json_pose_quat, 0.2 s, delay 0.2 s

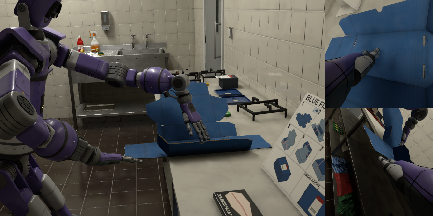R 324 -207 837, 31 -5 -95, 69 70 19, 29, tips 55 104 75, 27 143 97, 5 153 102, -18 145 98. L 602 88 888, -24 26 -94, -64 68 35, 30, tips 56 -104 74, 27 -143 96, 4 -154 101, -18 -145 97. Base. Camera 413 -1324 1420, 7 96 -28, 100 -8 -4
{"right": {"position": [0.324, -0.207, 0.837], "rotation": [0.157, 0.385, 0.908, 0.039], "gripper": 0.029, "thumb": [0.055, 0.104, 0.075], "index": [0.027, 0.143, 0.097], "middle": [0.005, 0.153, 0.102], "ring": [-0.018, 0.145, 0.098]}, "left": {"position": [0.602, 0.088, 0.888], "rotation": [0.062, 0.361, -0.915, -0.169], "gripper": 0.030, "thumb": [0.056, -0.104, 0.074], "index": [0.027, -0.143, 0.096], "middle": [0.004, -0.154, 0.101], "ring": [-0.018, -0.145, 0.097]}, "base": [0.000, 0.000, 0.000]}

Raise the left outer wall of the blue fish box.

{"right": {"position": [0.324, -0.210, 0.790], "rotation": [0.160, 0.371, 0.913, 0.059], "gripper": 0.030, "index": [0.027, 0.143, 0.098], "middle": [0.005, 0.153, 0.101]}, "left": {"position": [0.595, 0.094, 0.878], "rotation": [0.081, 0.360, -0.908, -0.201], "gripper": 0.015, "thumb": [0.055, -0.104, 0.074], "index": [0.026, -0.144, 0.097], "middle": [0.004, -0.134, 0.118]}}
